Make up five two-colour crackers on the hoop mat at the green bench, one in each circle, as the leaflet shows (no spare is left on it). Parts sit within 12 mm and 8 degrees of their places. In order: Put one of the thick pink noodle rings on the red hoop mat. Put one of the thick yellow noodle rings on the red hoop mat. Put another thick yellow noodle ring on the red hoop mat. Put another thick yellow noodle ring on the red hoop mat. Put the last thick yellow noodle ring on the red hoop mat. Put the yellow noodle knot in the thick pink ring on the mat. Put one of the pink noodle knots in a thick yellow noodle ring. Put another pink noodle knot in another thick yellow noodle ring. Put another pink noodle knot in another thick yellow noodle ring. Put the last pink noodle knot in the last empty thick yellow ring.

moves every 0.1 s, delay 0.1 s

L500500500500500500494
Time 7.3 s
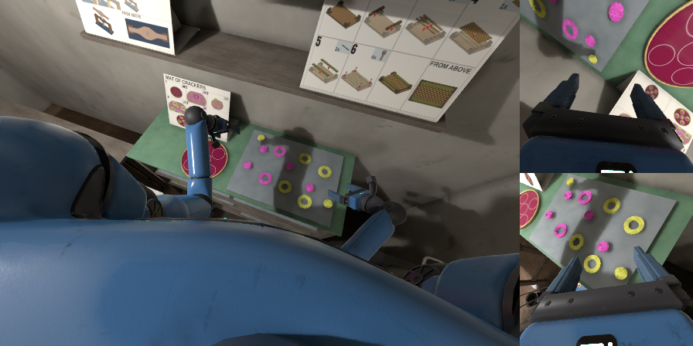C565 R586685315467572561593515533094e546650226 L462671381534587536406535506094e448647285

R507496501501504499500 L506501496497496497500
R517490503502510498500 L516502490492490493500
R529483504502516497500 L524502485488485490500
R540477504503522496500 L528503482486483488500
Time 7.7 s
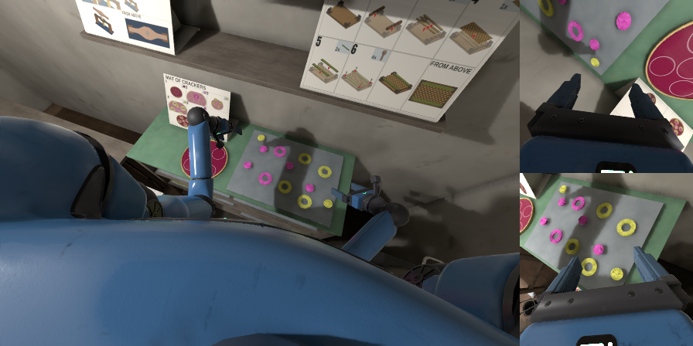C565 R593681316478572566597512520094e546650226 L469672377538587531410543489088e449648284

R546474503504526495500 L530504481485482487500
R548473500505527495500 L531503481485481486500
R547472495505527495500 L531503481485481486500
R547471490505527495500 L531503481484481487500
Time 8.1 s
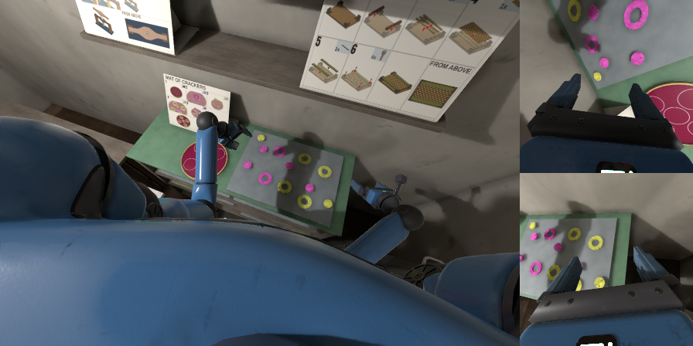C565 R614669316511567573598505481094e546650227 L482674369547585524429553454088e450649279

R545472486504527495500 L531502482484481487500
R544472482504528495500 L531503482485481486500
R539475482504525495500 L530503482485481486500
R530480484503519496500 L530503482485481486500
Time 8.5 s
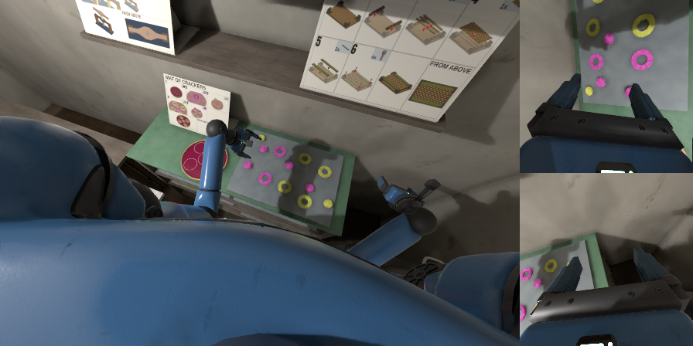C565 R632657309543561566583501445094e546650227 L496675361558579519457549424088e451650273

R519487489502512497500 L531502483485481487500
L531502482484481487500
L530502483485481486500
R500500500 L530502483485481486500
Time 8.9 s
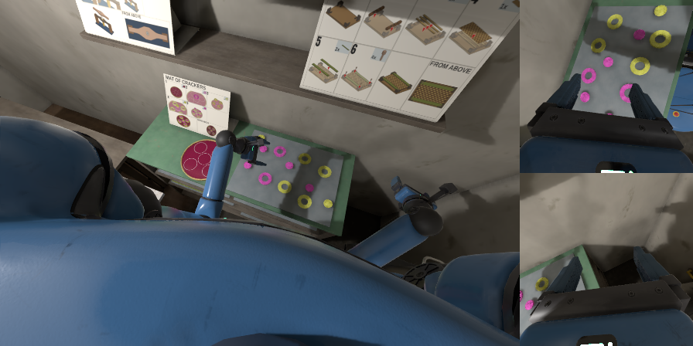C565 R637654306552559562577500436094e546650227 L510676353567571520492534406088e451651266

L530502483485481486500
L530502483485481486500
L528502484486482487500
L525502486487484489500
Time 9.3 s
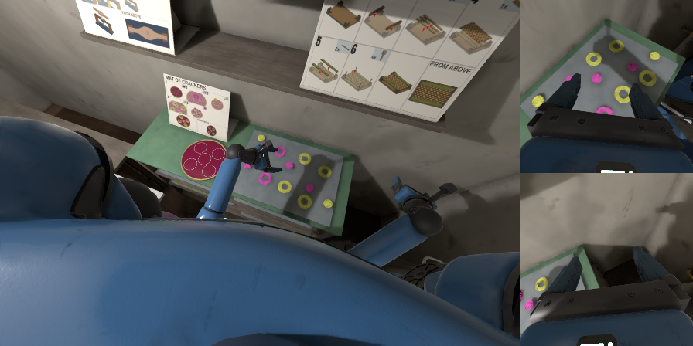C565 R637654306552559562577500436094e546650228 L523678346574562525524510403088e448651258

L517501491491489492500
L507500496496495496500
hold
hold
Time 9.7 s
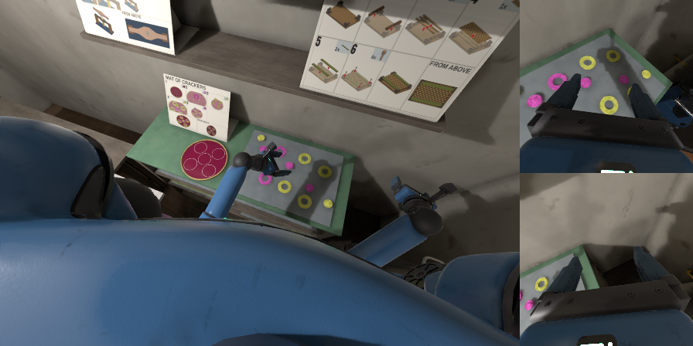C565 R637654306552559562577500436094e546650228 L527678343576559528534500406088e447651256

hold
B500500506
B500500521
B500500538
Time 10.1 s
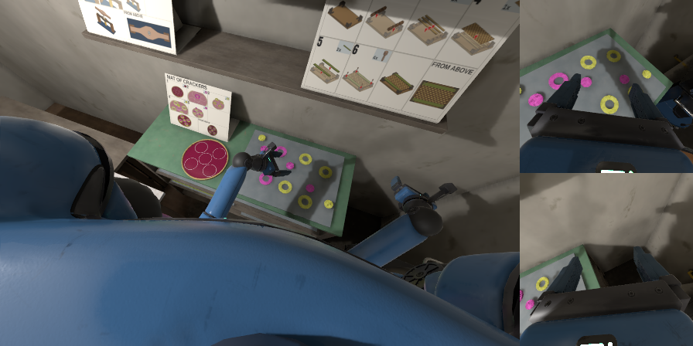C565 R637654306551559562577500436094e546650228 L527678343576559528534500406088e447651256

R499500501500501500500 B500500548
B500500547
L499500501 B500500537
L500500500 B500500519
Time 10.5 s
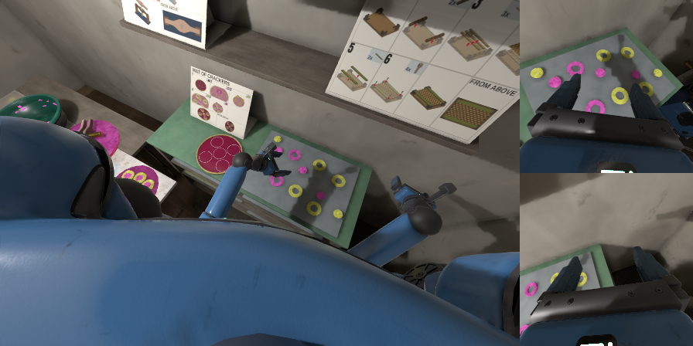C566 R638654306552559562576500436094e547650227 L527678343576559528534500406088e448651255

hold
hold
R501501499
R500505500e500505500 L500504500e500505500
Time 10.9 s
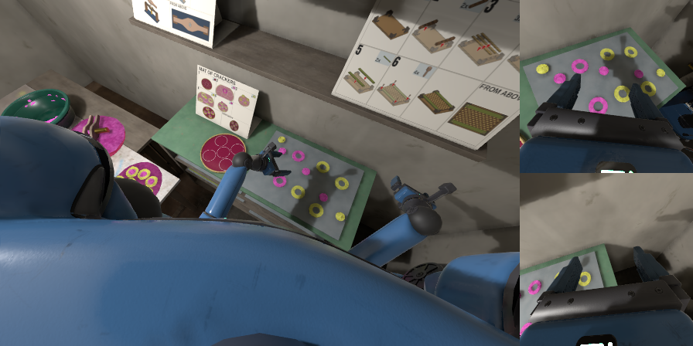C565 R637655306552559562577500436094e546650228 L527678344576559528534500406088e447651256

R499510501e500511500 L499511501e500511500
R499516501e500517500 L499517500e500517500
R500521500e500520500 L500521500e500520500
R500526499e498521499 L500526500e500521500
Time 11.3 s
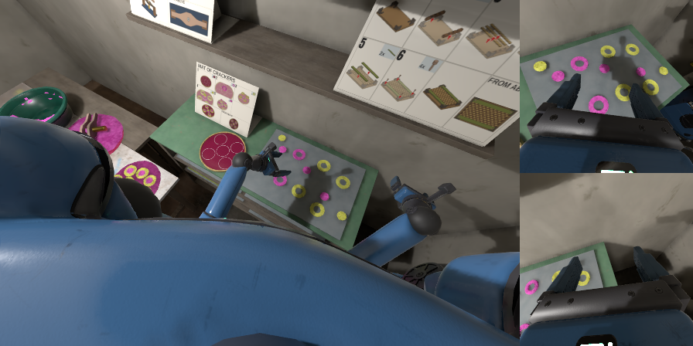C565 R638655306552559562577500436094e546650227 L527679343576559528534500406088e447651256

R501525499e499520499 L500524500e500521500
R500521500e500520500 L500521500e500520500
R500519500e500520500 L500520500e500520500
R500519500e500520500 L500520500e500520500
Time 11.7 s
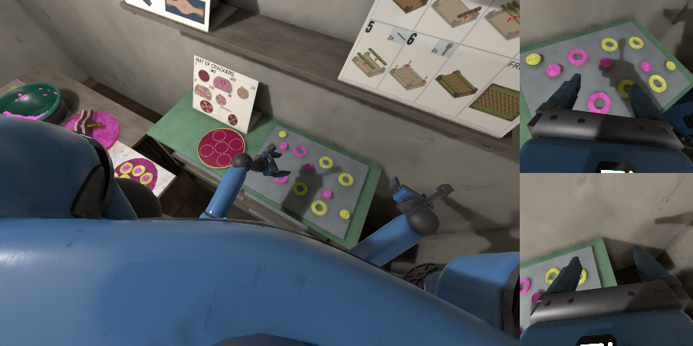C565 R637656306552559562577500436094e546650227 L527680344576559528534500406088e447651256

R500518500e501520500 L500518500e500520500
R500519500e500520500 L500519500e500520500
R500519500e500520500 L500520499e500520500
R500519500e500520500 L500519499e500520500
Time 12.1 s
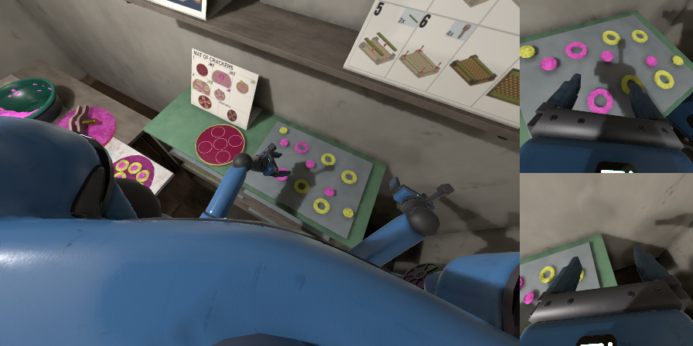C565 R637656306552559562577500436094e546650227 L527680343576559528534500406088e447651256

R500520500e500520500 L500519500e500520500
R500520500e500520500 L500520500e500520500
R500519500e500520500 L500520500e500520500
R500518500e500520500 L500519500e500520500
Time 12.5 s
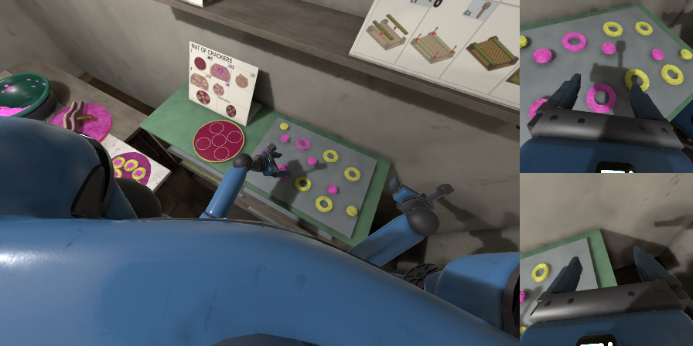C565 R637656306552559562577500436094e546650227 L527680343576559528534500406088e447651256

R500517500e501520501 L500516500e500520500
R500512500e502519501 L500512500e500519500
R500506500e502511501 L500506500e500511500
hold
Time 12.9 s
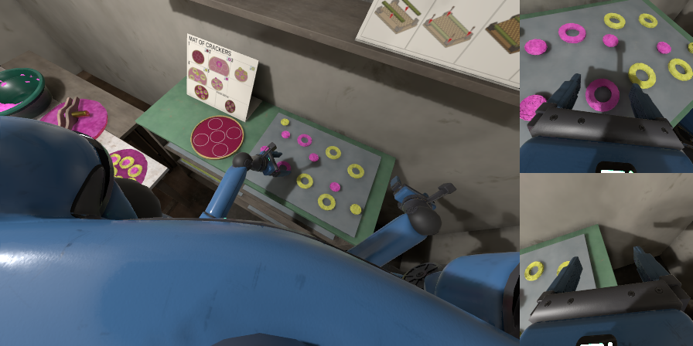C565 R637654306552559562577500436094e546650227 L527678343576559528534500406088e447651256

hold
hold
hold
L500501500500499500500
L503505501500495500500
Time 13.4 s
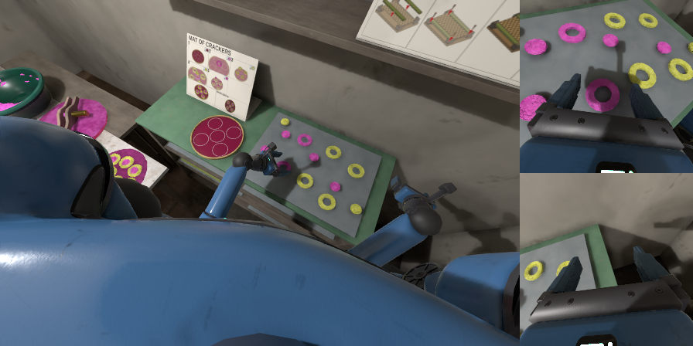C565 R637654306552559562577500436094e546650227 L527678344576559528534500406088e447651256

L507509502500491500500
L506513502500490500500
L503515502500491500500
L501514501500495500500
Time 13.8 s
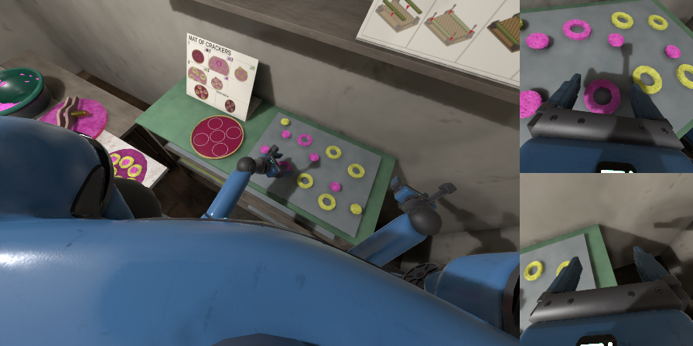C565 R637654306552559562577500436094e546650228 L529683344572559537546500411088e446650254

L500511500
L499507500
hold
hold
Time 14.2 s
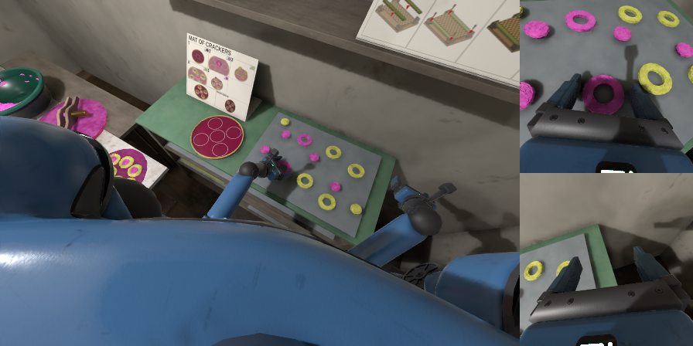C565 R637654306552559562577500436094e546650227 L529687345571559539548500413088e446650254

L500500499500499500480
hold
hold
hold
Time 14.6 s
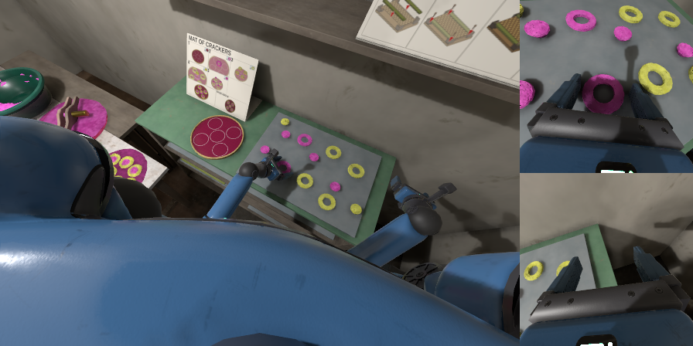C565 R637654306552559562577500436094e546650227 L529687344570559540549500413087e445650254

hold
L500500500500500500493
hold
hold
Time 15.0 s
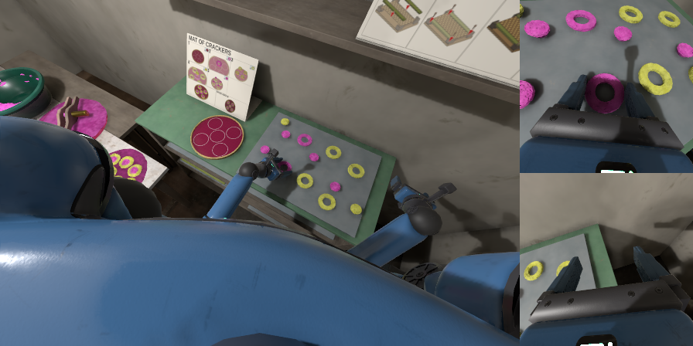C565 R637654306552559562577500436094e546650227 L529687344570559540549500413067e445650254

L500498500
L500492500500500500503
L499484501
L496481503
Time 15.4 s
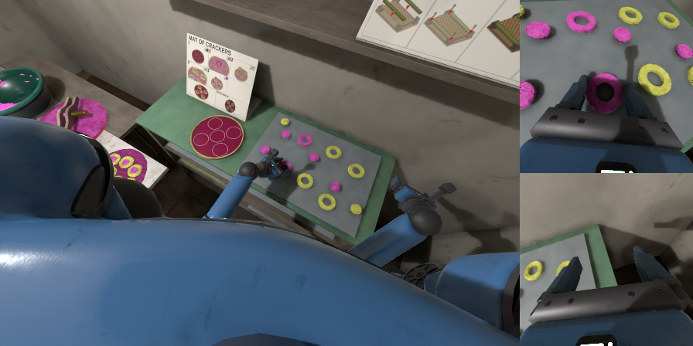C565 R637654306552559562577500436094e546650227 L529684344570559540549500413065e445650254

L493482504
L495489503
hold
L500499500
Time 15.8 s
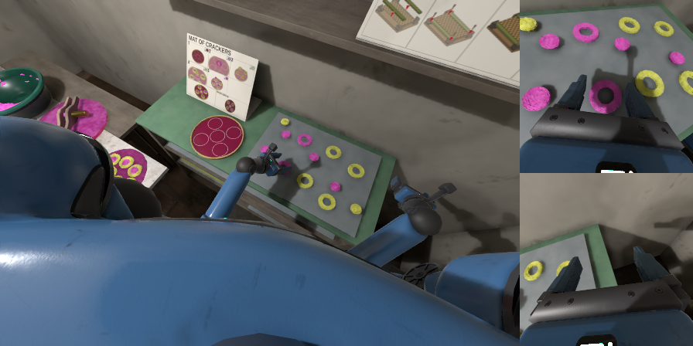C565 R637654306552559562577500436094e546650227 L527678346570559540549500413069e446650254

hold
hold
hold
L500500500500500500519
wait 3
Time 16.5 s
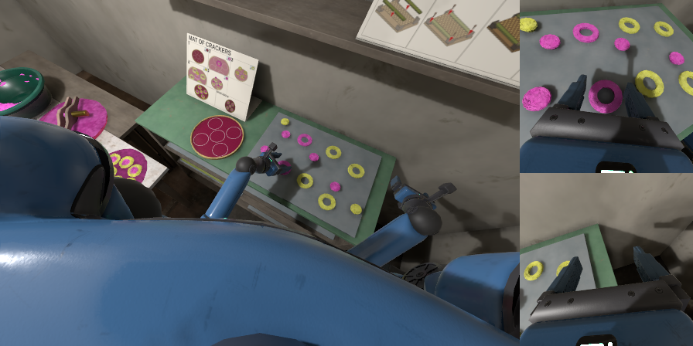C565 R637654306552559562577500436094e546650227 L527678346570559540549500413082e446650254

hold
hold
L502502499
L506506498
L507511498
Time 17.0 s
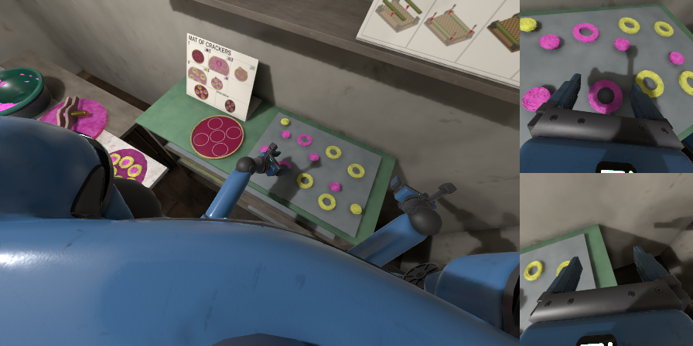C565 R637654306552559562577500436094e546650227 L528679346570559540549500413088e446650254

L504516499
L502516499
L501512499
L500508499
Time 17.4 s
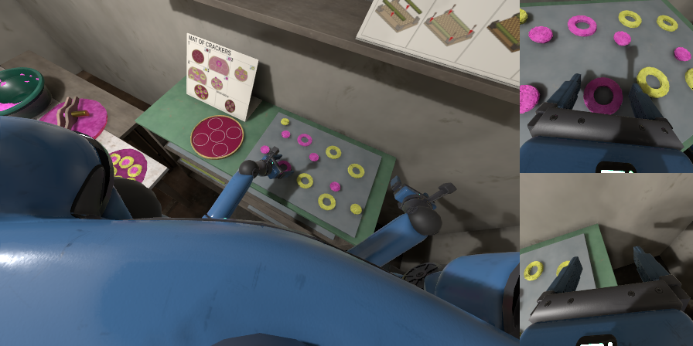C565 R637654306552559562577500436094e546650227 L530685345570559540549500413088e446650254

hold
hold
L500500500500501500480
hold
